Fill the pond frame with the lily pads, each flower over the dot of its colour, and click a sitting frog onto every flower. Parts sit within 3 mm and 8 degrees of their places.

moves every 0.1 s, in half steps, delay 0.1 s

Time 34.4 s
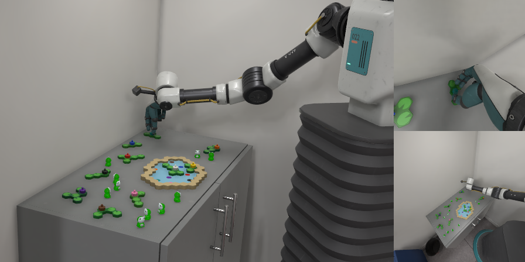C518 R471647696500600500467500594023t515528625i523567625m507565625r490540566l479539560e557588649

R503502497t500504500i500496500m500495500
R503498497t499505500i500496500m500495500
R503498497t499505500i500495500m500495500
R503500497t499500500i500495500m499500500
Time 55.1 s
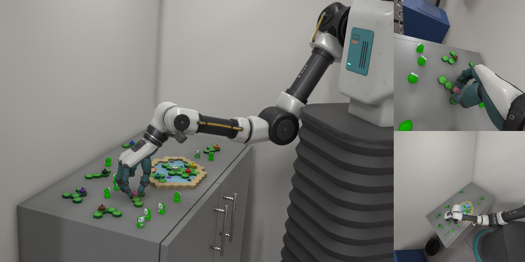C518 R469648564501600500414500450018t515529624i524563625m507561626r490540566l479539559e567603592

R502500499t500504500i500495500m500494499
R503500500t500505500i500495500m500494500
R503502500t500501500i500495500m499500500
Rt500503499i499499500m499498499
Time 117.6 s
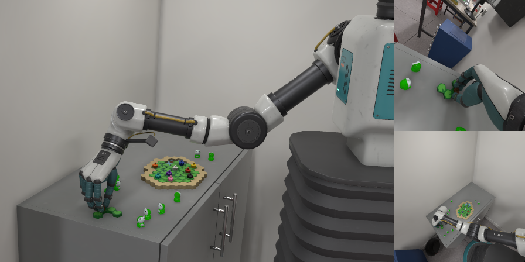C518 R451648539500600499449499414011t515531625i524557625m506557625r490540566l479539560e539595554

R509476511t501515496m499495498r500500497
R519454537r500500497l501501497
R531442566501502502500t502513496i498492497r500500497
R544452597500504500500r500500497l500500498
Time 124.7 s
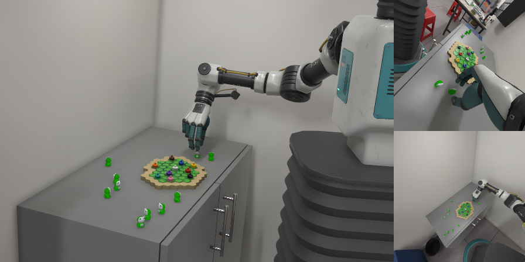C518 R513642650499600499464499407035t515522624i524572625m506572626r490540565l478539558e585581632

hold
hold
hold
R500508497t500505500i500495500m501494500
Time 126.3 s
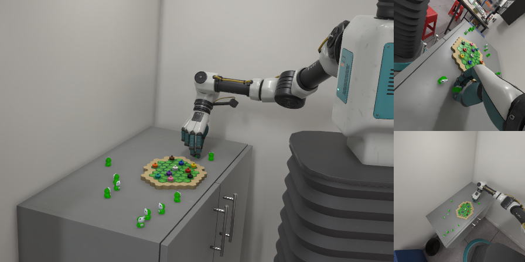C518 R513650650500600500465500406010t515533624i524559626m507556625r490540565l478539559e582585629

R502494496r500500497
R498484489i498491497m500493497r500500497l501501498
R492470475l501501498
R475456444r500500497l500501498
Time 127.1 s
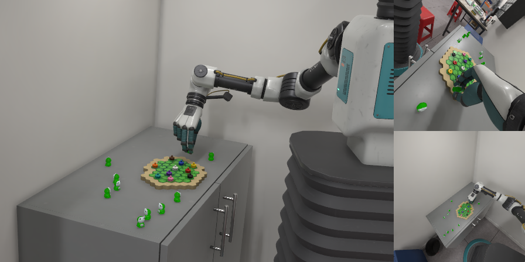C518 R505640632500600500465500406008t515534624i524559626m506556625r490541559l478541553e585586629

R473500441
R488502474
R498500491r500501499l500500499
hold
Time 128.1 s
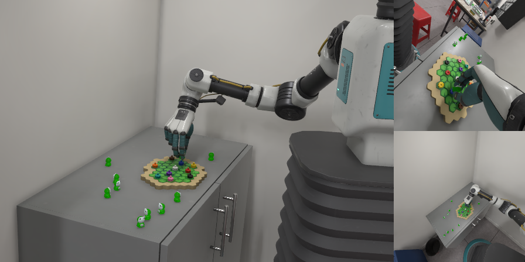C518 R500641622500600500464500407008t515534624i524559626m506556625r490542556l478541551e581592623

R500504497
R500506497
R500508497
R502510499
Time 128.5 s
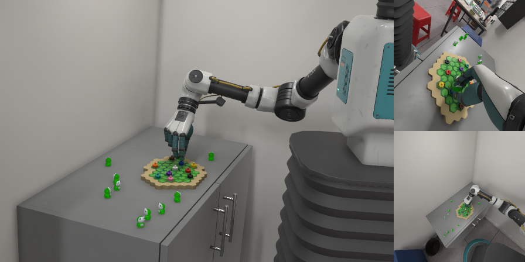C518 R499642622500600500464500407008t515534624i524559626m506556625r490542556l478541551e581593622

R502510499
R502506499
hold
hold
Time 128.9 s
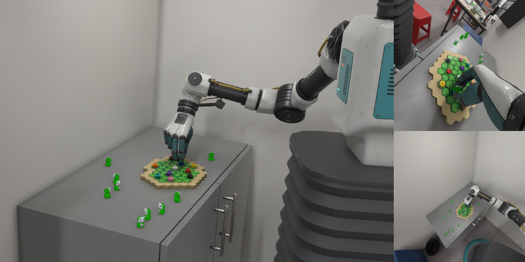C518 R499644622500600500464500407008t515534624i524559625m506555625r490542556l478541551e580594621

R502498499t500509497i499495498m500496498
R502496499t500502500i500499500m500499500
R502494499t500498500i500502500m500502500
R503490497t500496500i500503500m500504500
R502482496t500494500i500506500m500509500r500500501l500500501
R500472497t500488500i500513500m500517500r500499502
R498462494t500492500i500510500m500513500r500498506l501498505
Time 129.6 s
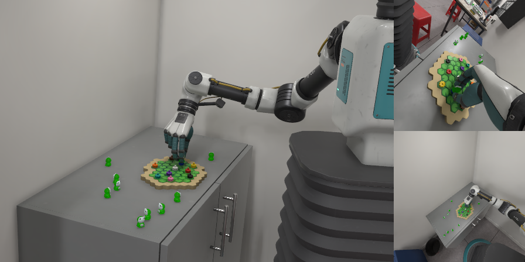C518 R500643622500600500464500407016t515530624i524563626m506560625r490542557l478541551e581593622

R491458487i500505500m500507500r500500505l501499503
R473468466r500499503l501497504
R450482446r500500502l501498503
R430494423r500500502
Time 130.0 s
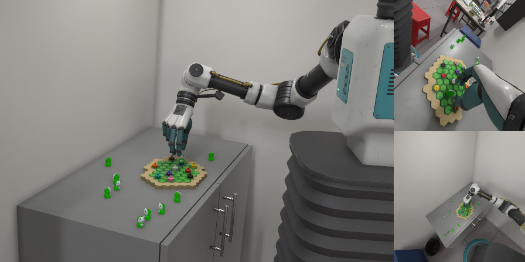C518 R497636619500600500464500407035t515522624i524572626m506572625r490541562l479540555e579592622

R420496411502498499500r500500502
R414498405r500500502l500501501
R414496405r500500502
R414498405l500501501
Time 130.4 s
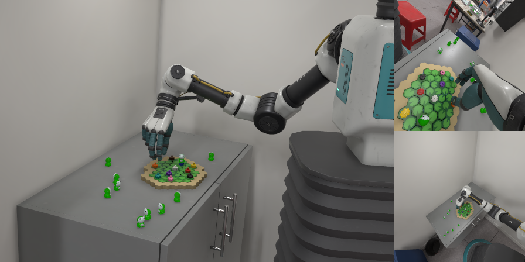C518 R482636603501600500465500406035t515522624i524571626m506572625r490540564l479538558e562599604

R416500406
R420512411l500500501
R428522417
R446528438
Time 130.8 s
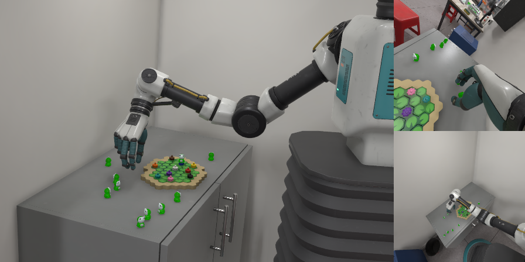C518 R464637585501600500465500406035t515522624i524571626m506572625r490541566l479539559e544596586

R464524459
R487514482
hold
hold
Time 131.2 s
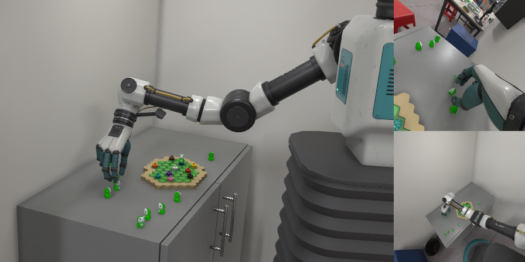C518 R456642575501600500465501406035t515522624i524571626m506572625r490541566l479539560e537590577

R502496499
hold
hold
hold
R502506499t500505500i500494500m500495500
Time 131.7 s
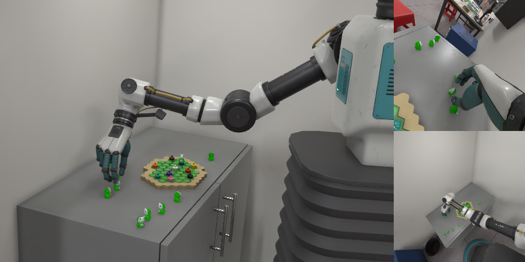C518 R456642575501600500465501406035t515522624i524571626m506572625r490541566l479539560e537590577

R501518502500500503500
R501526502t500505500i500494500m500495500
R503526500t500504500i500494500m500495500
R502520499t500504500i500494500m500495500
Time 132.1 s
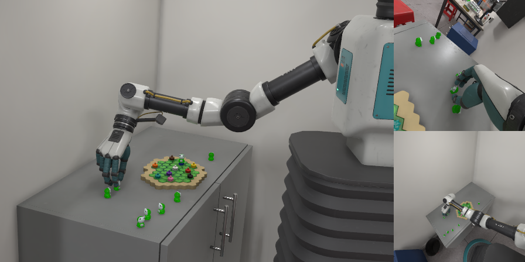C518 R456647576500600500465500406024t515527624i524565626m506567625r490541566l479539560e537590577

R500510497t500504500i500493500m500495500
Rt500504500i500493500m500494500
Rt500504500i500493500m500494500
Rt500499500i500498499m500494500
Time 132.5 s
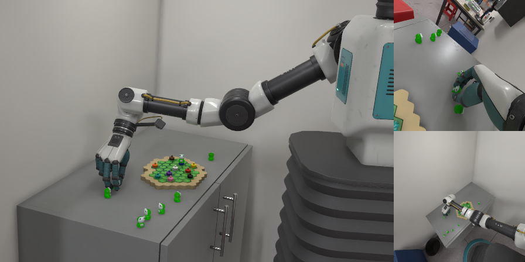C518 R455649576499600500465500406014t515530625i524558626m506560626r490541566l479539560e536589577

Rm500494500
Ri499500499m500494500
Rt500506499i499496499m500499499
Rt501512497i499494499m500498498r500500499l500501499
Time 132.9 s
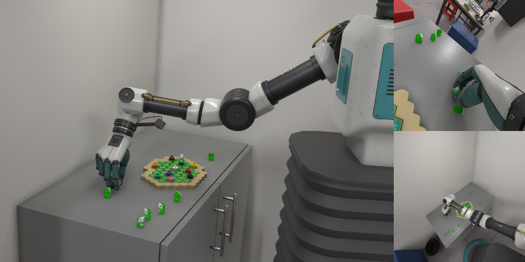C518 R455649576499600500465500406013t515528625i524557626m507554626r490541566l479539560e536589577

R504494499t501513497r500500497l501500497
R511486504t501512497i499494498m499496498
R522474510i498493497r500500497l501501497
R542460527t501511497i498492497m499495497r500500497l501500497
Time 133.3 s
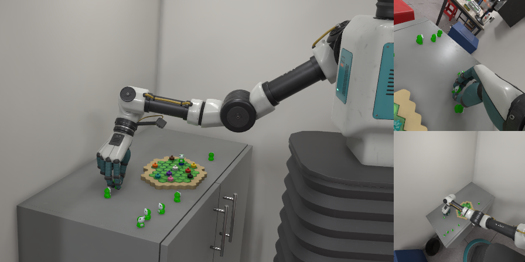C518 R456648576499600500465500406010t515531624i525557626m506556625r490541563l479539557e537590577

R565452541t502512496
R588460556t502514496i498491497m500495497r500500497l500500498
R605474565t502515496r499500497l500500498
R609488570m500494498
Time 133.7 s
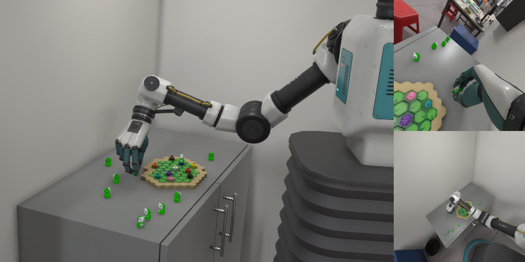C518 R470640585499600501465500406009t514532624i524556626m506555625r491540560l479539554e549600586

R606494570r500501498l500501498
R584500554i497490496m500494497r500501498
R558504537
R530502516
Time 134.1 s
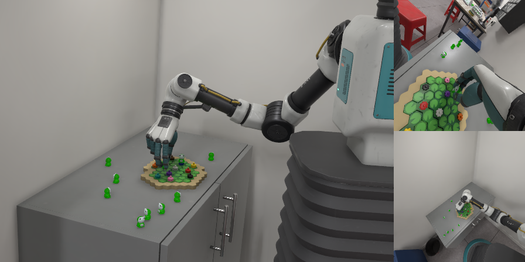C518 R489640598499600501465500406009t514532624i524557626m506555625r490541557l479540552e570604604

Rr500501499l500501499
hold
R502498499
hold
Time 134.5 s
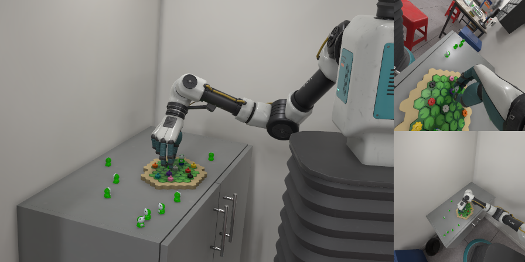C518 R491640599499600500465500406009t514532624i524556626m506555625r490542556l478541551e574603608

hold
hold
hold
R499500496499500498500
R499504493
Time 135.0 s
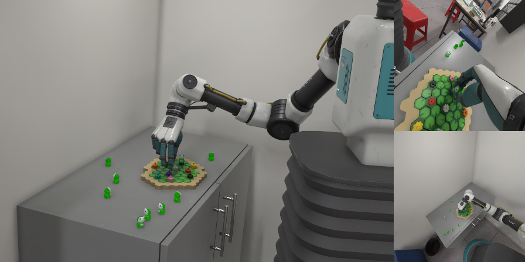C518 R491641599499600500465500406009t514532624i524556626m506555625r490542556l478541551e574603608

R500506494
R502508496
R502508499
R502510499
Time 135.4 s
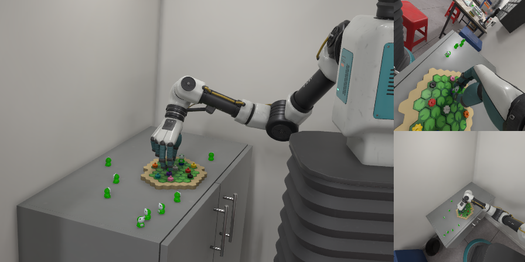C518 R491643599500600499465500406009t514532624i524556626m506555625r490542556l478541551e573604607

R502510499
hold
Rt503515495i498490496m499495498r499501500
hold
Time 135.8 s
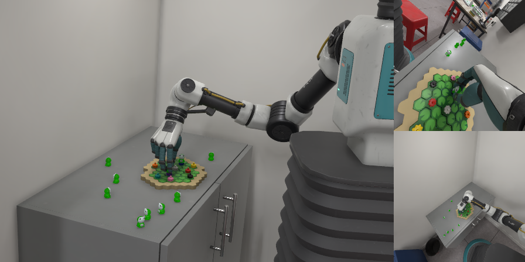C518 R491644599500600499465499406009t514531624i524556626m506555625r490542556l478541551e573604606

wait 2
R502500499t502509498i499494498m500498499
R502496499t500502500i500499500m500499500
R502494499t500498500i500502500m500502500
R502490499t500496500i500504500m500504500
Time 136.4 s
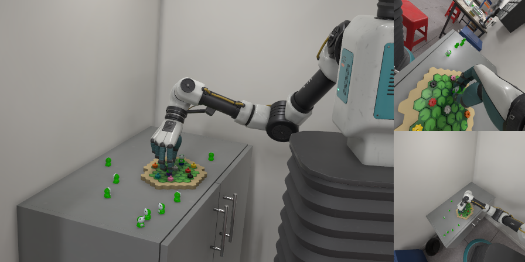C518 R491643599500600499465499406011t514530625i524557626m506555625r490543556l478541551e573604606

R502482499t500493500i501511500m500511500r500499501l500499501
R503470497t501489499i499516499m500517500r500500503l501497503
R500462494t501494500i499511500m500513501r500499504l500499504
R499460487500498500500t501498500r501497505l500499503
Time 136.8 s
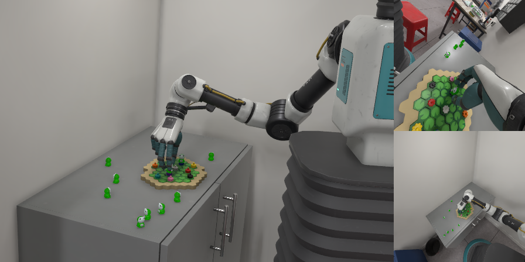C518 R491640599500600500465500406032t515522624i524570625m506568625r490542558l478539553e573603607

R495470464500494500500m501501500r500498506l500501504
R492484436500490500500t500501500
R487494403500486500500r500501503l500500503
R481496381500482500500r500500502
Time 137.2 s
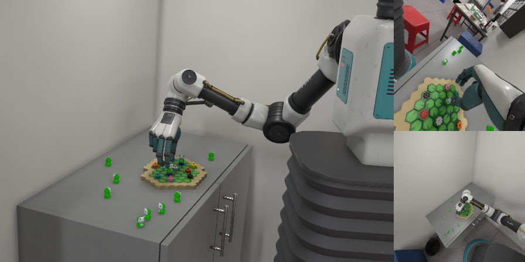C518 R490636590500600499469499405035t515522624i524572626m506572625r490540564l478540557e571604604

R481496368500480500500
R481496365500478500500r500500501l501500501
R482496370501480502500l501500501
R482498370500480500500
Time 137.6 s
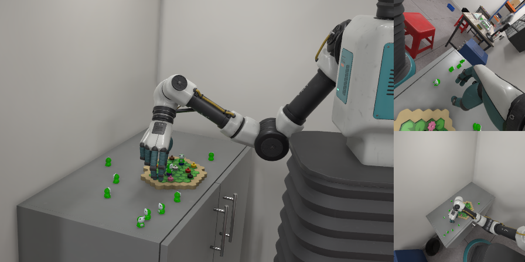C518 R486635565500600499483499401035t515522624i523572626m507572625r490540566l478539559e562610581

R483510374502480499500
R484522384500482500500
R489528411500486500500
R493526443501490502500
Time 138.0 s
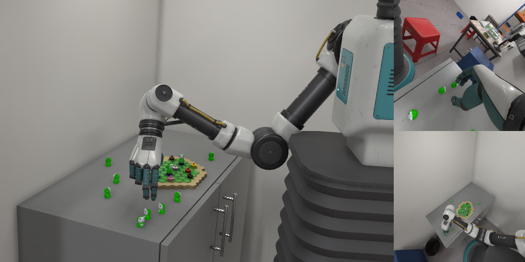C518 R482639540501600499496499400035t515522624i523572626m507572625r490540566l479539559e555608556

R496514474
R501504492
hold
R503498497
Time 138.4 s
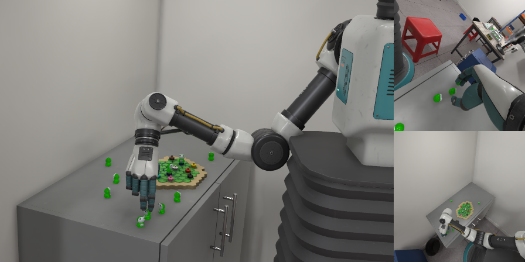C518 R481642536500600500499500400035t515522624i523572626m507572625r490540566l479539559e554607550

hold
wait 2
R500508497t500505500i500494500m500496500
R500522497
R500530497i500494500m500496500
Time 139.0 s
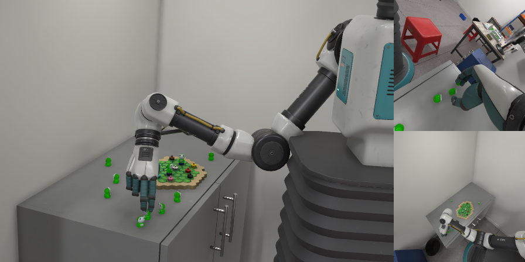C518 R481642535500600500499500400034t515522624i523571626m507571625r490540566l479539559e554607550

R502528499t500504500i500494500m500495500
R502520499t500504500i500494500
R502514499500500500500t500504500i500494499m500496500
R500504497t500504500i500494499m500495500
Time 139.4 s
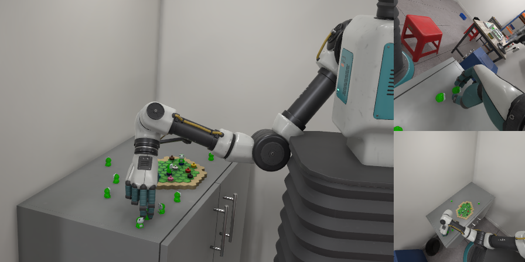C518 R481648535500600500499500400021t515528624i524563626m507565625r490540566l479539559e555607550

Rt500504500i500494500
Rt500504500m500496500
Rt500499500i500501500m500495500
Rt500499500m500495500
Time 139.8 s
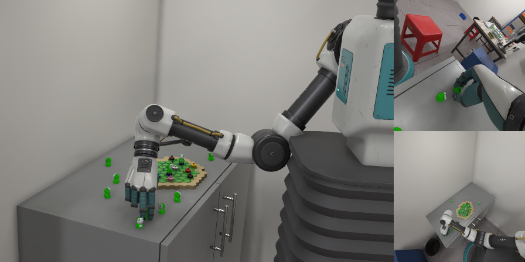C518 R481649535500600500499500400012t515532625i524557626m507560625r490540566l479539559e555607550

Rt500506498i499496498m500499499r500500499
Rt501513496i499493498m499499498r500500497l500500498
R502496499t500510498i499494499m499500499
R502484499t501509498m500497499r500500497l501500497
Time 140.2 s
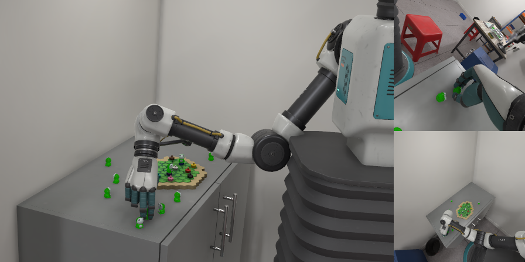C518 R481649535500600500499500400011t515532624i524556625m506559625r490540565l479539559e555607550

R501470502t501509498i499494498m500496498r500500497
R508456515t502510497i499493498m500495498r500500497l501501498
R515450535500502500500r500500497l500500498
R526462570500506500500r500500497l500500498
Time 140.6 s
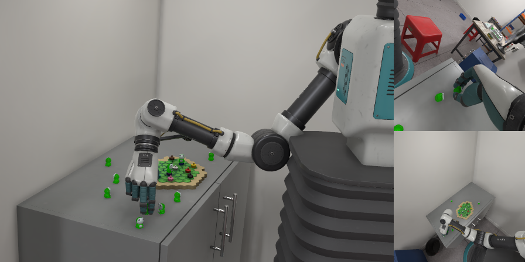C518 R481645536500600500499500400010t515533624i524556625m506559625r490540562l479540556e555607551

R536478602500508500500t502511497l500500498
R544494621499508498500t502512496i498493497m500495497r500501497l500501498
R545496628499508498500t502513496i498492497m500494497l500501498
R545498628500510500500t502514496
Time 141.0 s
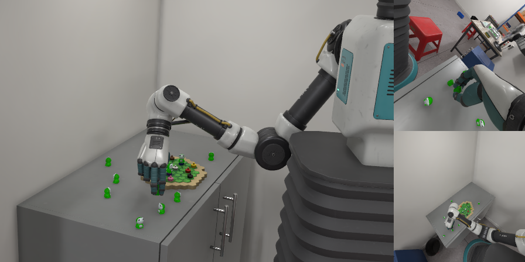C518 R487640555500600500494500400009t515533624i524556626m506559625r490540559l479540553e560611567

R545498628500510500500r500501499l500501499
R547498626500510500500l500501499
R545498628500510500500
R544498623500508500500t502509498i498494498m500496499r499501499
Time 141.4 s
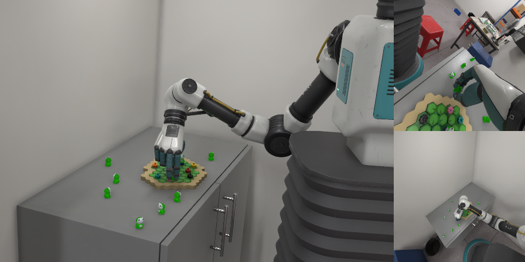C518 R496640581500600499487499401009t515534624i524555626m506559625r490541557l478542551e572610595

R542498615500508500500
R532500589502506499500r499501499
R520502557500504500500t502510497
R510502526
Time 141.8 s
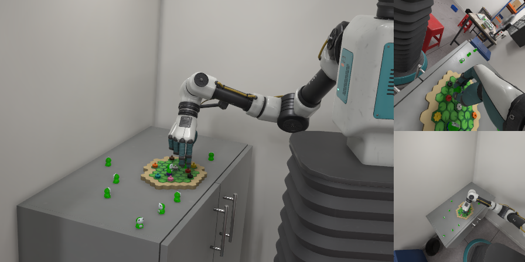C518 R504640604500600500482500402010t515533625i524556626m507559625r490542556l478542551e583599617

R504498507
R502498499502500499500
hold
hold
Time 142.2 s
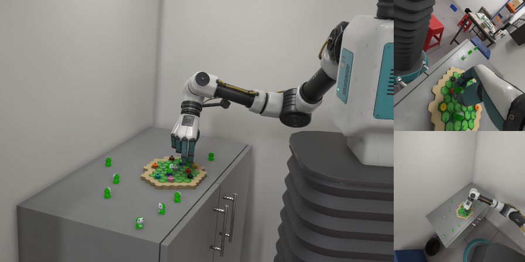C518 R505641607500600499481499402010t515533624i524556626m507559625r490542556l478542551e584597620

hold
hold
R502498496
R502500493
R505504493501500502500
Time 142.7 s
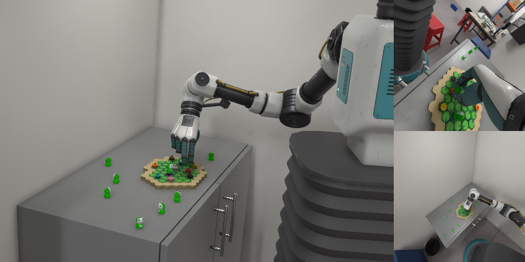C518 R505641607500600500481500402010t515533624i524556626m507559625r490542556l478542551e584597619

R503508495
R503510497
R500510497
R500510497
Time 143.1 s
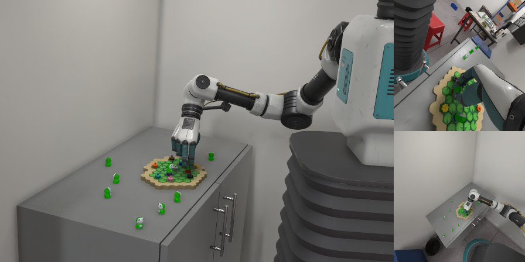C518 R506643607500600500481500402010t515533624i524556626m507559625r490542556l478542551e585598619

Ri499492497r500501500
R502504499t502512496
Rt502514496i498492497
Rm499496498
hold
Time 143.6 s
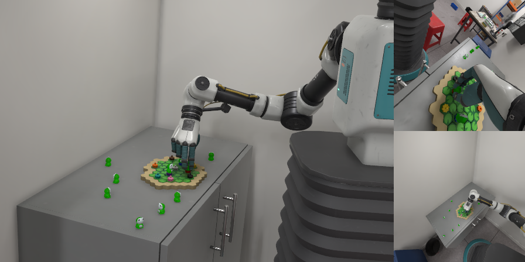C518 R506644606499600500481500402009t515533624i524555625m507558625r490543556l478542551e585598618

Ri498492497
hold
Rt502509497i499495498m500497499
R500498500t500502500i500499500m500499500
R500496500t500498500i500502500m500502500
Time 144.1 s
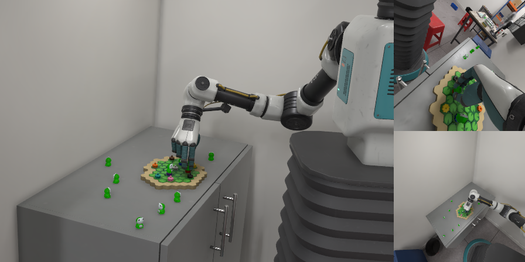C518 R506644606500600500481500402009t515533624i523555625m506558624r490543556l478542551e585598618

R500494500t500496500i500504500m500504500
R502490499t500494500i500509500m500507500r500499501l500500501
R500480497t500489499i501515499m500513500r500498503l500498504
R502468496t500493500i500513500m500510501r500497504l500499503
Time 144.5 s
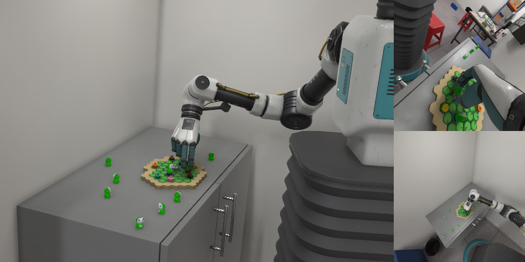C518 R506643607500600500481500402020t515528624i524561625m506564625r490542557l478542551e585598619

R500458494i500508500r500499506l501498505
R498460486l500500503
R490472461r500500503l500500503
R484486429r500500502l500500502
